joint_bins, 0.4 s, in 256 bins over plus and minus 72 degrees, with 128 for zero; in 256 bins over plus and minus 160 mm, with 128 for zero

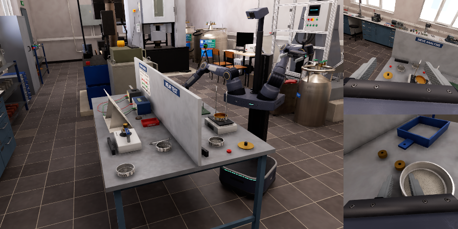R joints 105 68 37 59 -14 -16 153, 119 -916 29, 22 -83 -52, -97 -25 0, 35. L joints 19 -58 -25 123 37 65 110, 215 323 544, 93 -31 -18, -29 -95 12, 110. Torso joints 576. Base. Camera 2119 878 848, -70 -62 -36, -65 76 -4

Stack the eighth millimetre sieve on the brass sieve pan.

127 128 127 128 129 128 128 0 128 128 128 128 128 128 128 255 128 128 128 128
